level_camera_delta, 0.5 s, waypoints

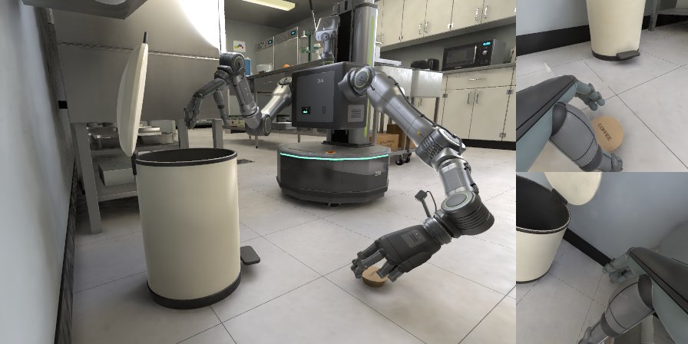R -179 29 1010, 0 100 0, -84 0 -54, 114, tips 18 -13 147, 25 124 148, 5 125 149, -15 125 145, -33 123 122. L 298 395 643, -22 86 46, 93 5 35, 93, tips 17 0 148, 28 -111 149, 8 -112 149, -12 -48 79, -25 -46 71. Camera 440, 0 21 98, 100 2 0

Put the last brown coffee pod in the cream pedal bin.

R500500500500500500500 L497525499500500500495t500498500i500503500m500503500r500500499l500500499
